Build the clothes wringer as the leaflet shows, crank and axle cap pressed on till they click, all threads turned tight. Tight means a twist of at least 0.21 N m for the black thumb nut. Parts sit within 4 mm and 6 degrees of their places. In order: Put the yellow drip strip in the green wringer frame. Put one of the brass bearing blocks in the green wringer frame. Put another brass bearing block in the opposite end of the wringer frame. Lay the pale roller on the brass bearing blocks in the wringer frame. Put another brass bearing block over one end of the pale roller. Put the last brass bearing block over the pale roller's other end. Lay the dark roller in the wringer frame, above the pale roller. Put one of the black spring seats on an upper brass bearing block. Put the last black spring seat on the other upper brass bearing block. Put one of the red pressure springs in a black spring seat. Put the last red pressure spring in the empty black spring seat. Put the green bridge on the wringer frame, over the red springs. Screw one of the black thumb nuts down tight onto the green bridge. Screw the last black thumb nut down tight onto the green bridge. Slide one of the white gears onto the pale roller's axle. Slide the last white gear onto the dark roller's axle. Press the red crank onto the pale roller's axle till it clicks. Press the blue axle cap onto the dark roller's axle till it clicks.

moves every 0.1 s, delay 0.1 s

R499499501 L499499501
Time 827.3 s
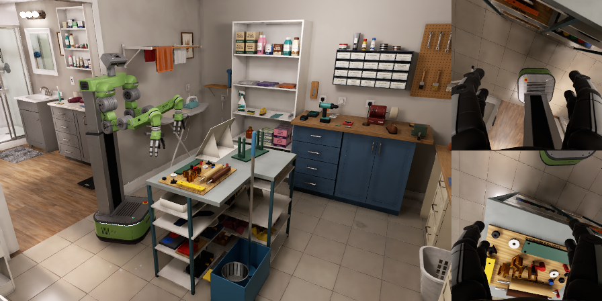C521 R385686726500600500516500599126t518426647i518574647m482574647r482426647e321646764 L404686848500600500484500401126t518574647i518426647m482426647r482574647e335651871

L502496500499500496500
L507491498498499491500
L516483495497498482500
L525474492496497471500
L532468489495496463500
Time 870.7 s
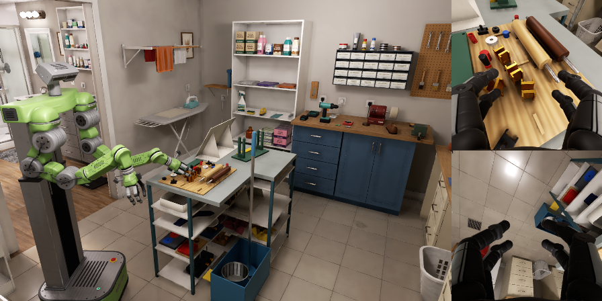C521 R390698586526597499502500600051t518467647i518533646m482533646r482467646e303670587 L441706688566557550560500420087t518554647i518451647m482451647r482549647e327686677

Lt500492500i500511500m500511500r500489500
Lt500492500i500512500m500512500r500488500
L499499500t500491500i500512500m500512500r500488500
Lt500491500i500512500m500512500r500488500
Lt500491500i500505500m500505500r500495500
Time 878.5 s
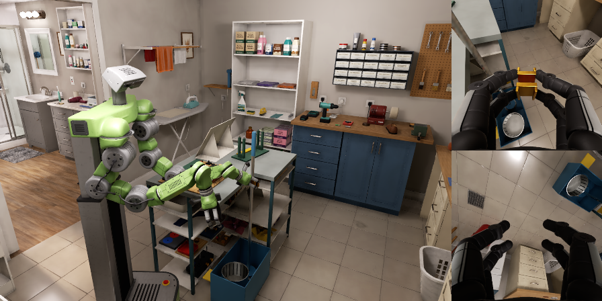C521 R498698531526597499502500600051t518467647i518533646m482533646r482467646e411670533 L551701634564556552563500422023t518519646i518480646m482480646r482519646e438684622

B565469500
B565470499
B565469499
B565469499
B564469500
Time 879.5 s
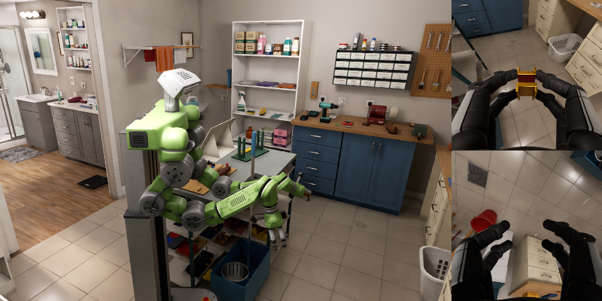C521 R563698498526597499502500600051t518467647i518533646m482533646r482467646e477670500 L616701601565556551562500422023t518519646i518480646m482480646r482519646e503684588

B557473500
B556474500
B553475500
Lt500480491m500528488r500473488 B551476500
B549477499
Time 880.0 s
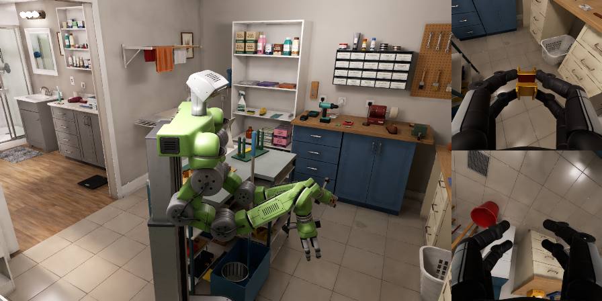C521 R589698485526597499502500600051t518467647i518533646m482533646r482467646e499670489 L642701588564556552563500422023t518519646i518480646m482480646r482519646e526684577

B547478499
B544479500
B541480500
B538482500
B536483499
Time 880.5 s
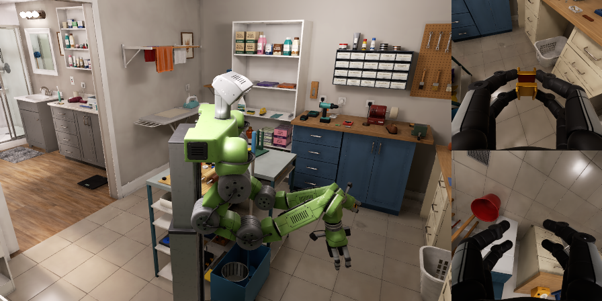C521 R613698472526597499503500600051t518467647i518533646m482533646r482467646e527670475 L667701575565556551562500422023t518519646i518480646m482480646r482519646e553684563

B533484500
B529486500
B526488500
B523489499
B519491500
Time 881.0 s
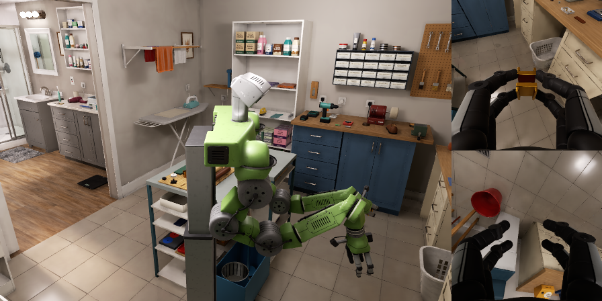C521 R628698465526597499503500600051t518467647i518533646m482533646r482467646e541670467 L681701567565556551562500422023t518519646i518480646m482480646r482519646e568684556

B515493500
B512494500
B509496500
B505498500
B503499501
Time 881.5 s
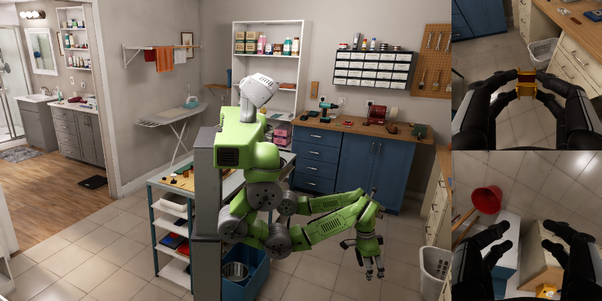C521 R634698462526597499503500600051t518467647i518533646m482533646r482467646e547670465 L687701564565556551562500422023t518519646i518480646m482480646r482519646e574684553

B504499504
B508500509
B513501515
B518501522
B524501528
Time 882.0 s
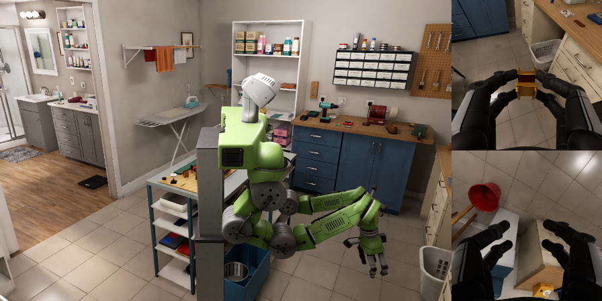C521 R640698467526597500499500600051t518467647i518533646m482533646r482467646e554670466 L689701571563556554565500424023t518519646i518480646m482480646r482519646e578684555

B529501534
B533501539
L499499500 B537502544
B541502549
B545503553
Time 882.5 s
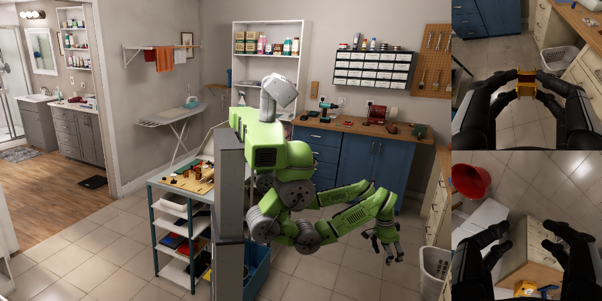C521 R661698484526597504486500599051t518467647i518533646m482533646r482467646e573670471 L696701594555556561574500433023t518519646i518480646m482480646r482519646e586684562

B548503558
B552504561
B555504565
B557504568
B559504571
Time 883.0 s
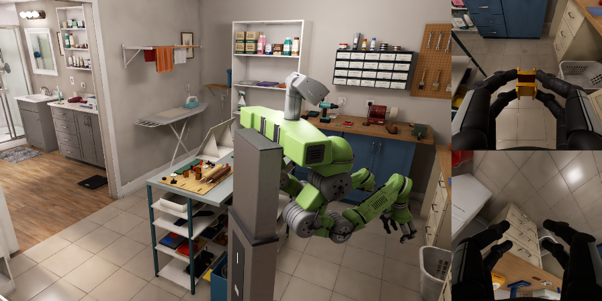C521 R693698523524597510463500593051t518467647i518533646m482533646r482467646e613670491 L701701638539556573588500453023t518519646i518480646m482480646r482519646e603684583

B561505572
B562505573
B562505574
B563505575
B563505574
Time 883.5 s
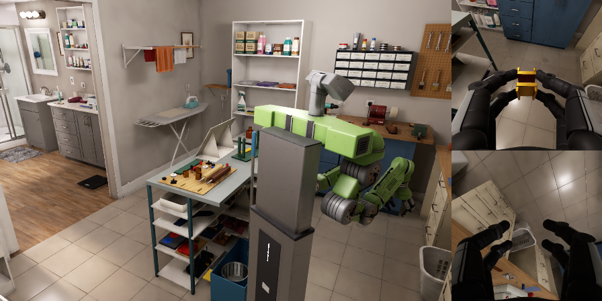C521 R717698574521597516439500580051t518467647i518533646m482533646r482467646e648670522 L694701687518556581598500478023t518519646i518480646m482480646r482519646e613684607

B562505574
B561505573
B560505571
B558504569
B556504566
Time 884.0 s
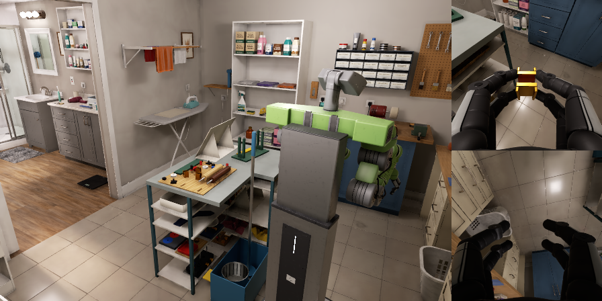C521 R726698623517597520423500563051t518467647i518533646m482533646r482467646e669670552 L677701728499556583600500501023t518519646i518480646m482480646r482519646e617684628

B553504563
B550503559
B546503555
B543502551
B539502546
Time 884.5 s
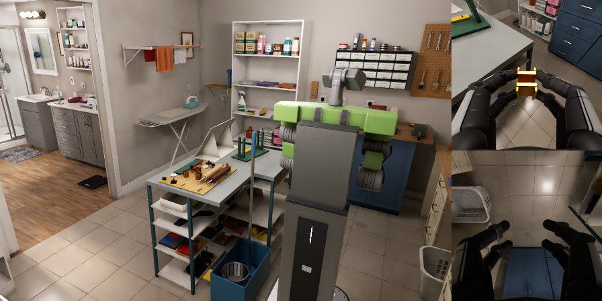C521 R723698672511597523410500544051t518467647i518533646m482533646r482467646e685670594 L651701763480556580597500525023t518519646i518480646m482480646r482519646e616684655

B535502541
B530502536
B525501531
B520500525
B516500518
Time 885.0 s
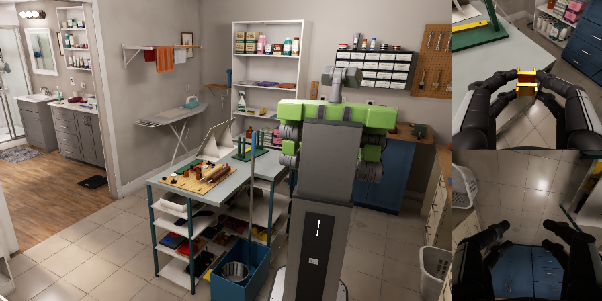C521 R717698696509597524405500533051t518467647i518533646m482533646r482467646e688670612 L635701778471557577593500536023t518519646i518480646m482480646r482519646e613684665

B511500512
hold
hold
hold
hold
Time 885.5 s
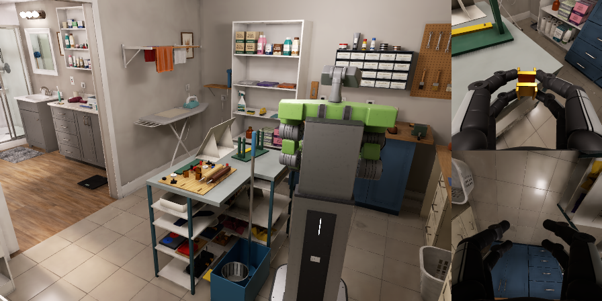C521 R715698702508597525405500530051t518467647i518533646m482533646r482467646e689670619 L631701781468556576592500539023t518519646i518480646m482480646r482519646e612684669

hold
hold
L491496501500499500500
L480490501500497500500
L464482503500495500500
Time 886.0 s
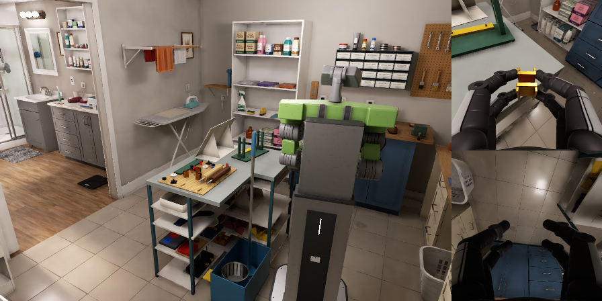C521 R716698702508597525405500530051t518467647i518533646m482533646r482467646e689670619 L629700781467556576592500539023t518519646i518480646m482480646r482519646e612684669

L450477506500493500500
L442473508500492500500
L439472508500491500500
L438471508501491501500
L438471508501491501500
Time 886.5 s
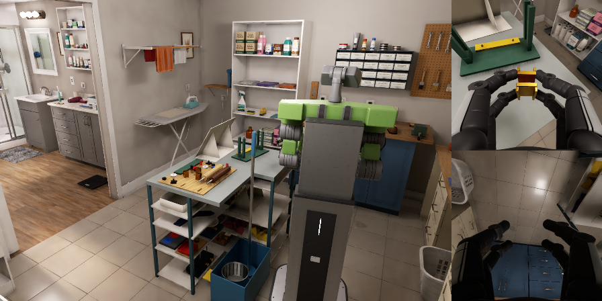C521 R715698702508597525405500530051t518467647i518533646m482533646r482467646e689670619 L599687785457556570585500552023t518519646i518480646m482480646r482519646e603681673

L438471507500491500500
L439471507500491500500
L439472507500491501500
L439472508500491501500
L439472508501492500500
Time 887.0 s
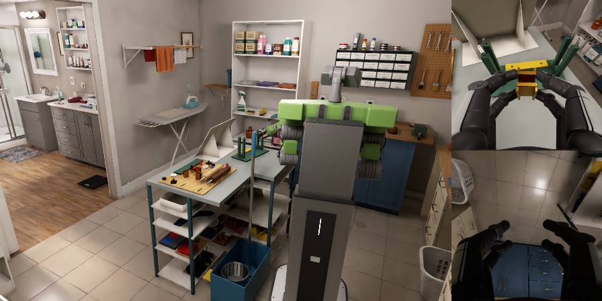C521 R715698702508597525405500530051t518467647i518533646m482533646r482467646e689670619 L566673789446557563576500565023t518519646i518480646m482480646r482519646e595674682

L439473508501492500500
L439476507500491501500
L443480506500492501500
L456487504501494500500
L472492503501496500500
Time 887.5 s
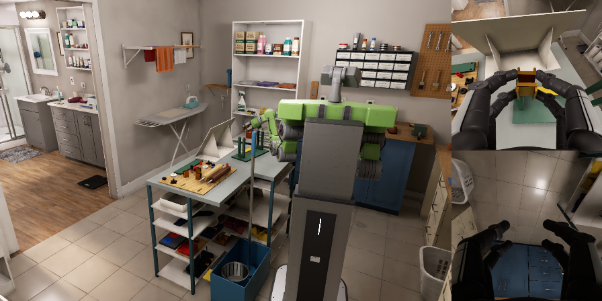C521 R715698702508597525405500530051t518467647i518533646m482533646r482467646e689670619 L536663793438556555567500575023t518519646i518480646m482480646r482519646e584665692

L488496501
hold
L502498498
hold
hold
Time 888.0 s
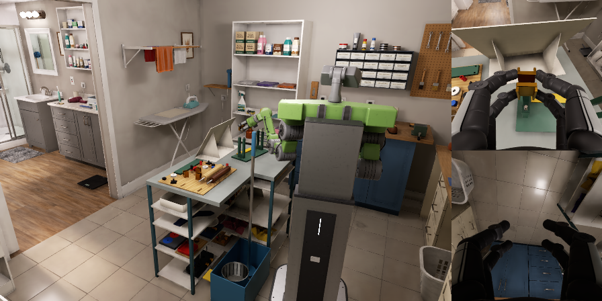C521 R715698702508597525405500530051t518467647i518533646m482533646r482467646e689670619 L533662794437556554565500576023t518519646i518480646m482480646r482519646e582664693

hold
hold
L502498498
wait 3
L501504498e501497497
L502511497499500500500e501500494
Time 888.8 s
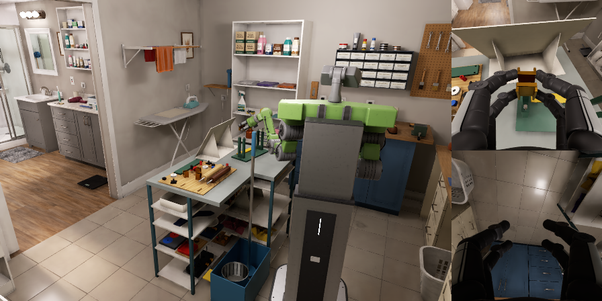C521 R715698702508597525405500530051t518467647i518533646m482533646r482467646e689670619 L533662794437556554565500576023t518519646i518480646m482480646r482519646e582664692

Re500497500 L502522497e502509494
L502531497
L502528498
L501520499500501500500
L501512499
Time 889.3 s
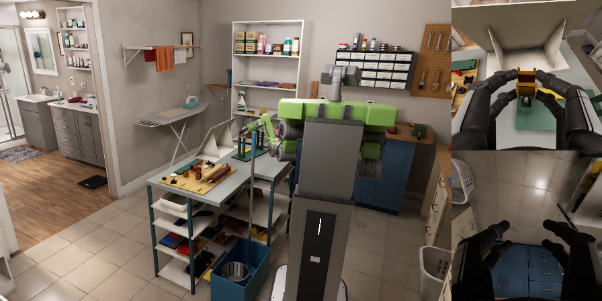C521 R715698702508597525405500530051t518467647i518533646m482533646r482467646e689669619 L534674793437557554565501576023t518519646i518480646m482480646r482519646e583669689

L500508498
L501502498t500479490r500474489
L501501498
hold
L501499498
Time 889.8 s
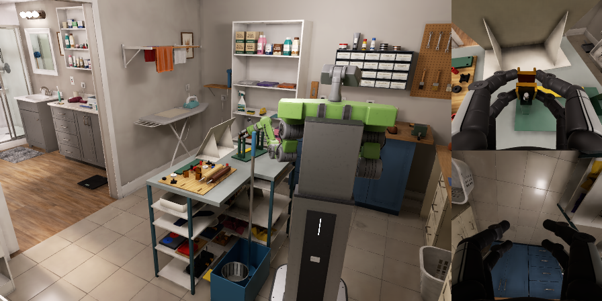C521 R715698702508597525405500530051t518467647i518533646m482533646r482467646e689669619 L534678793438557554566501575023t518519646i518480646m482480646r482519646e583670688

hold
hold
L501502498t500481492i500526489m500524490r500477491
L501509498t500484494i500521492m500520493r500481494
L501520498t500487494i500518493m500517494r500485495
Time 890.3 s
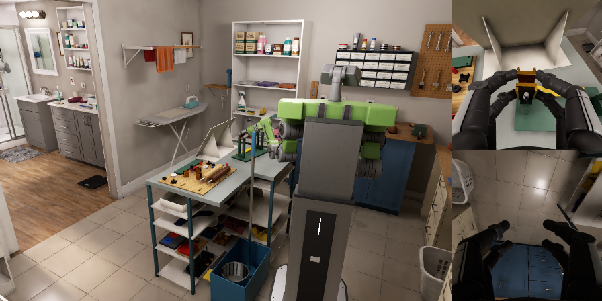C521 R715698702508597525405500530051t518467647i518533646m482533646r482467646e689669619 L534680793438557554566501575023t518519646i518480646m482480646r482519646e583671687

L501529499t500488496i500516495m500514496r500487496
L501536499t500489496i500514495m500513496r500488496
L501539498t500490497i500513496m500512497r500490497
L501538498t500491496i500512496m500511496
L500534498t500491497m500510497r500491498
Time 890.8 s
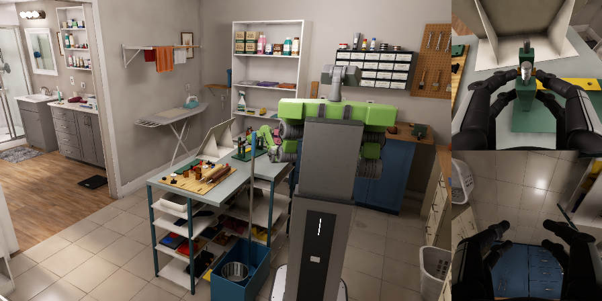C521 R715698702508597525405500530051t518467647i518533646m482533646r482467646e689669619 L534697793438557554566501575024t518519646i518479646m482479647r482520646e584676685

L500527499t500492497i500511497
L501519499r500491497
L501510499i500510497
L501504498r500492497
hold
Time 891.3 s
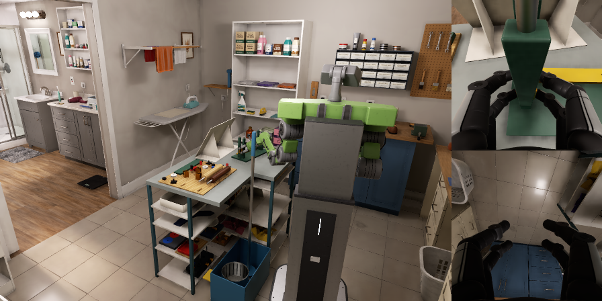C521 R715698702508597525405500530051t518467647i518533646m482533646r482467646e689669619 L534709793438557554566501575024t518519646i518479647m482479647r482520647e584680683

hold
hold
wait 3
L500497499
hold
hold
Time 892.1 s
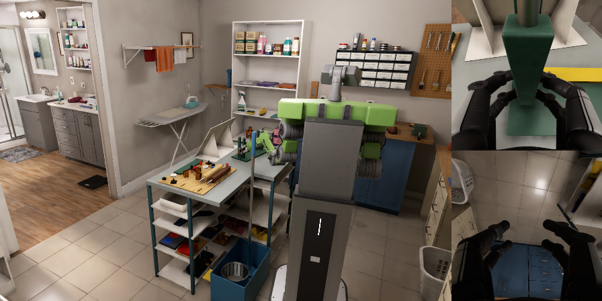C521 R715698702508597525405500530051t518467647i518533646m482533646r482467646e689669619 L534709793438557554566501575024t518519646i518479647m482479647r482520647e584680683

hold
Lt500496499i500505499m500505499r500496499
Lt500499500i500501500m500501500r500499500
Lt500501500i500499500m500499500r500501500
Lt500502500i500498500m500498500r500502500
Lt500502500i500498500m500498500r500502500
Lt500503500i500497500m500497500r500503500
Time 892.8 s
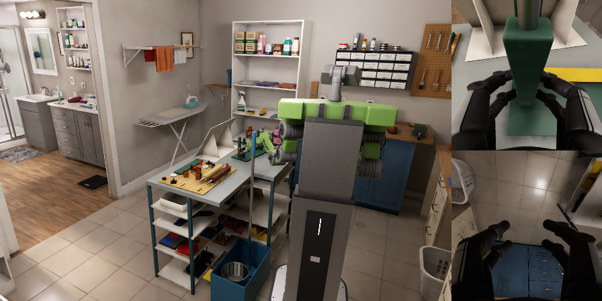C521 R715698702508597525405500530051t518467647i518533646m482533646r482467646e689669619 L534709793438557554566501575028t518521647i518477647m482478647r482522647e584680683

Lt500505500i500496500m500495500r500505500
hold
hold
Lt500501500
L501496499
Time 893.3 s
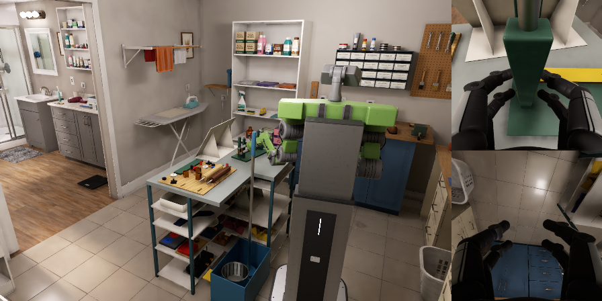C521 R715698702508597525405500530051t518467647i518533646m482533646r482467646e689669619 L534709793438557554566501575038t518527647i518473647m482472647r482527647e584680683

L501491499
L500478499
L500461498
L500446499
L501438499
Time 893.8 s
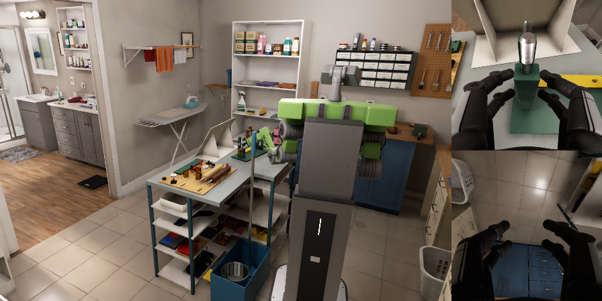C521 R715698702508597525405500530051t518467647i518533646m482533646r482467646e689669619 L534694793438557554566501575038t518527647i518473647m482472647r482527647e584676684

L502435498
L506436497499502499500
L516450493497506497500
L529470487494512495500
L542493480492517493500
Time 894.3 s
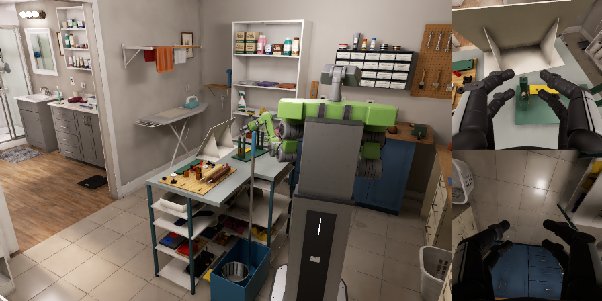C521 R715698702508597525405500530051t518467647i518533646m482533646r482467646e689669619 L539669791443560556570501571038t518527647i518473647m482472647r482527647e583667688

L550509475490520492500
L553519472488522493500
L554522471487522493500
L553523468487521494500
L552523465488521495500
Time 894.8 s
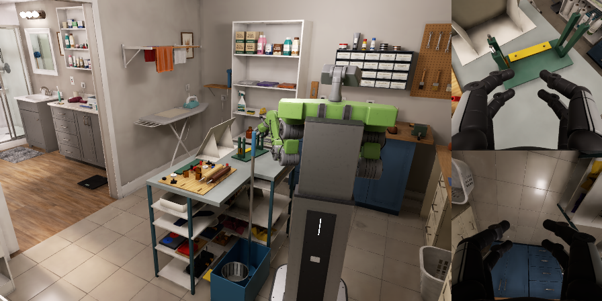C521 R715698701508597525405500530051t518467647i518533646m482533646r482467646e689669619 L568676777475577558593502538038t518527647i518473647m482472647r482527647e588670676

L550523463488520496500
L549521461487519496500
L548520459487519497500
L547520457488519498500
L547520456488518499500
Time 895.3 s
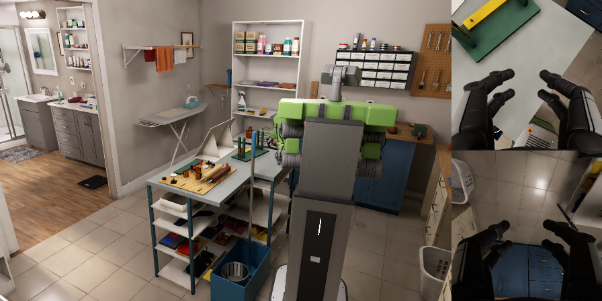C521 R715698701508597525405500530051t518467647i518533646m482533646r482467646e689669619 L594687757497589546600501504038t518527647i518473647m482472647r482527647e592673664

L546520455488517500500
L544519455488517501500
L542518455489516501500
L535515462491513501500
L524512473493509501500
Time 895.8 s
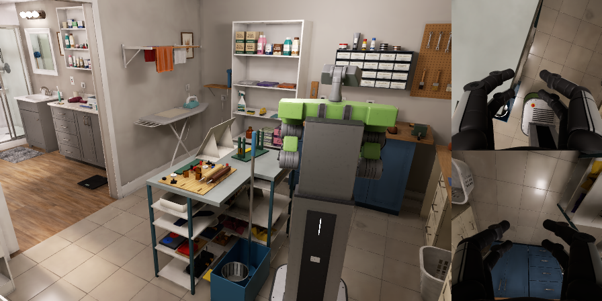C521 R715698701508597525405500530051t518467647i518533646m482533646r482467646e689669619 L615695737506595530597501477038t518527647i518473647m482472647r482527647e595673654

L513507484496506501500
L505503493
hold
hold
hold
hold
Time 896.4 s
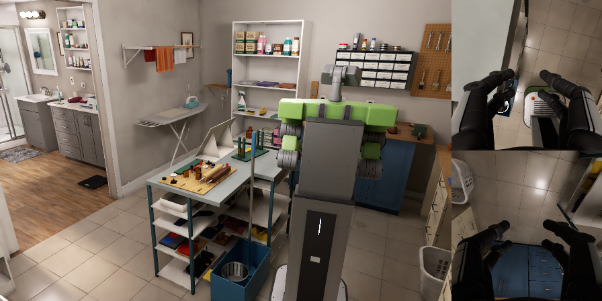C521 R715698702508597525405500530051t518467647i518533646m482533646r482467646e689669619 L620697731507597525596501470038t518527647i518473647m482472647r482527647e595672650

L500500499
L499501499
hold
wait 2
B498500500
B493502500
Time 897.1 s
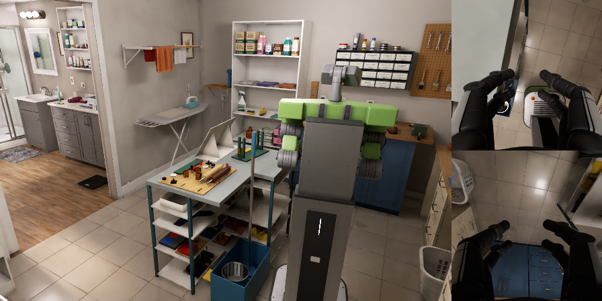C521 R715698701508597525405500530051t518467647i518533646m482533646r482467646e689669619 L620698731507597525596501470038t518527647i518473647m482472647r482527647e595673650

B484504500
B476506501
L497498496500500499500 B467508501
B460510501
B453512501
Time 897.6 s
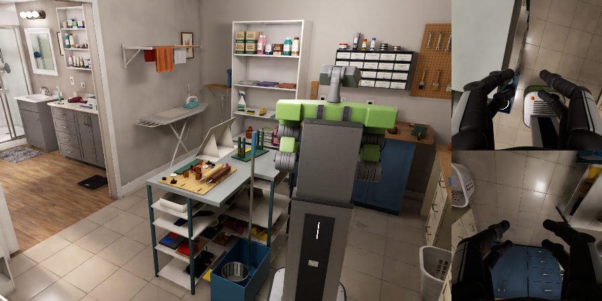C521 R708698690508597525405500530051t518467647i518533646m482533646r482467646e682669607 L612698719507597525596500471038t518527647i518473647m482472647r482527647e588672638

B447513502
B441514502
B437515502
B433516502
B430517502
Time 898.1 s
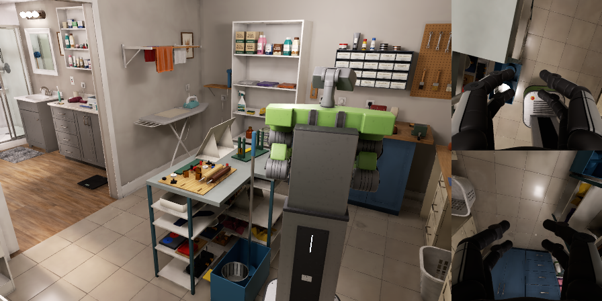C521 R693698666508597525404500529051t518467647i518533646m482533646r482467646e669669586 L597698695507597525596500471038t518527647i518473647m482472647r482527647e575672617

B429517502
B428517502
L500500500 B428517502
B429517502
B432517502
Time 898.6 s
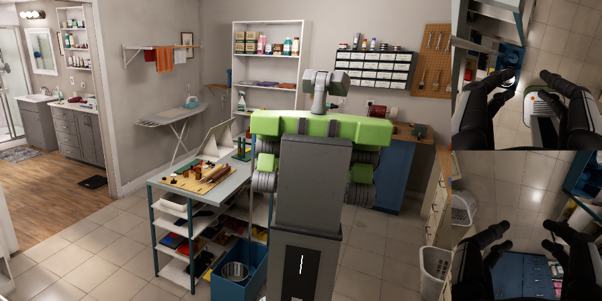C521 R673698634508597525404500528051t518467647i518533646m482533646r482467646e650669554 L577698662507597525596500472038t518527647i518473647m482472647r482527647e556673584

B436516502
B440515501
B445513501
B450512501
B457510502
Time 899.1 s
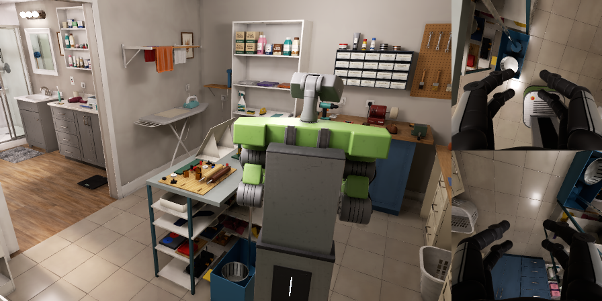C521 R654698604508596525404500528051t518467647i518533646m482533646r482467646e630669521 L558698632507597525596500473038t518527647i518473647m482472647r482527647e536673550

B465509501
B473507501
B481505500
B489502500
B496501500
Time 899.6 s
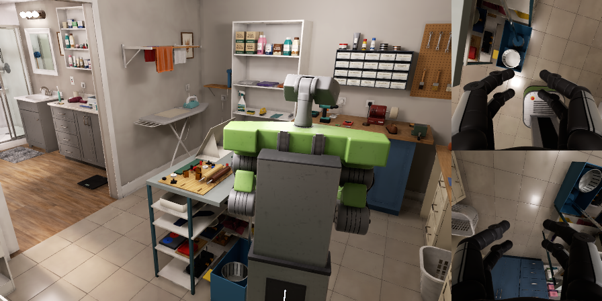C521 R647697592508596525404500528051t518467647i518533646m482533646r482467646e624669509 L551698620507597525596500473038t518527647i518473647m482472647r482527647e529673539

B501503500
B502507500
B503511500
B503514501
B504518501
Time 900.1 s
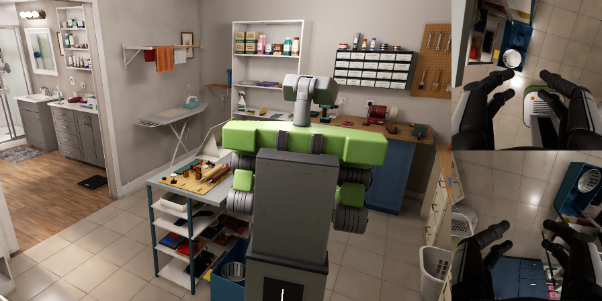C521 R646698594507597525404500528051t518467647i518533646m482533646r482467646e622669511 L549698622507597525596500473038t518527647i518473647m482472647r482527647e527673540

B504521500
B505525500
B506528500
B507532500
B508535500
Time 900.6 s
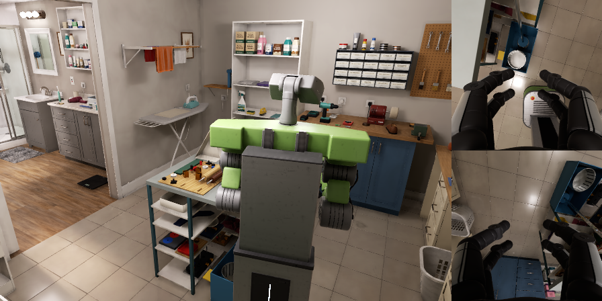C521 R634698600507597525404500527051t518467647i518533646m482533646r482467646e611669516 L538698628507597525596500473038t518527647i518473647m482472647r482527647e516673545

B509539501
B509542501
B510545500
B510547500
B511550500
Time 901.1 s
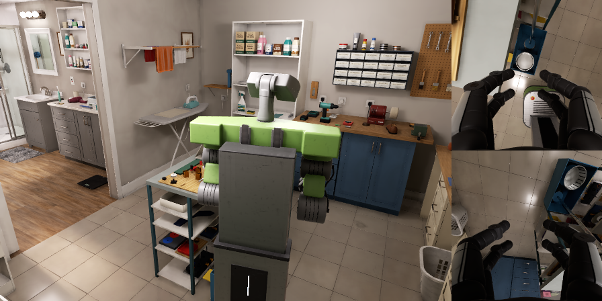C521 R612698612507597525404500527051t518467647i518533646m482533646r482467646e588669529 L516698639507597525596500473038t518527647i518473647m482472647r482527647e494673558

B512553501
B513556501
B513558501
B513561500
B514563500
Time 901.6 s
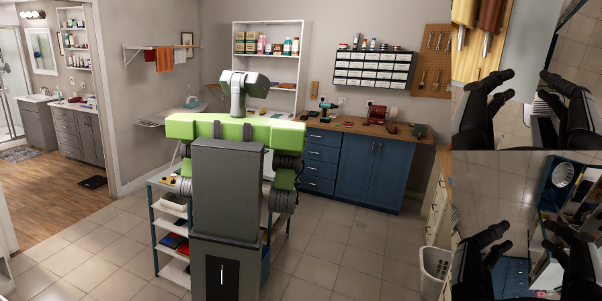C521 R589698625507597525404500527051t518467647i518533646m482533646r482467646e568669540 L492698652507597525596500473038t518527647i518473647m482472647r482527647e473673569

B514565500
B514566501
B515568501
B516569501
B516571501
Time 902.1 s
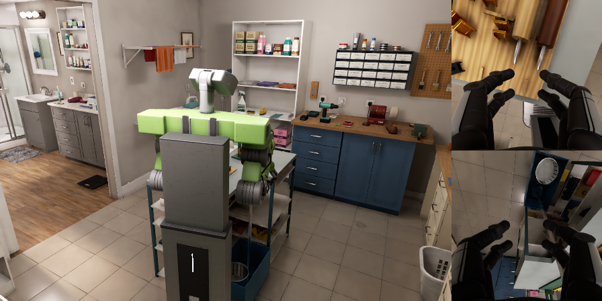C521 R557698641507597525404500527051t518467647i518533646m482533646r482467646e537669556 L461698668507597525596500473038t518527647i518473647m482472647r482527647e442673585

B516572501
B516573500
B516574500
B516574501
B516575501
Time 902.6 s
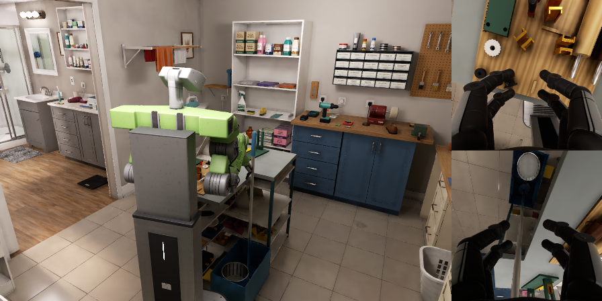C521 R520698662507597525404500527051t518467647i518533646m482533646r482467646e496669578 L423698688507597525596500474038t518527647i518473647m482472647r482527647e401673607

B517575501
B517575500
B517574501
B516574501
B516574501
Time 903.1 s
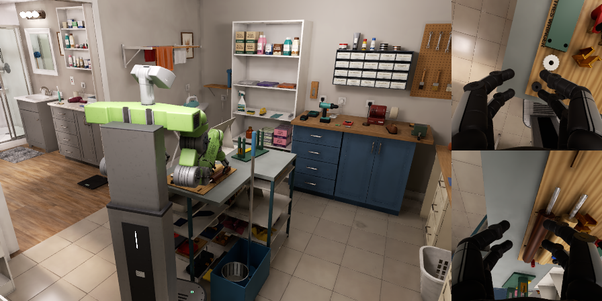C521 R484698681507597525404500526051t518467647i518533646m482533646r482467646e461669597 L388698707507597525597500474038t518527647i518473647m482472647r482527647e366673625

B516573500
B516572500
B516571501
B515570501
B515569501
